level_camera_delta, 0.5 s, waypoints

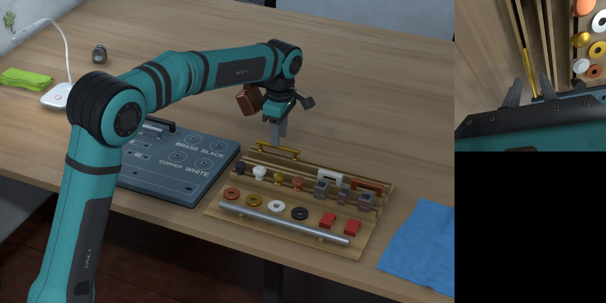R 114 1096 1597, 0 100 0, -44 0 -90, 36. Camera 1935, -1 58 81, 100 2 0

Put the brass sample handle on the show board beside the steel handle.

R499530500500500500500
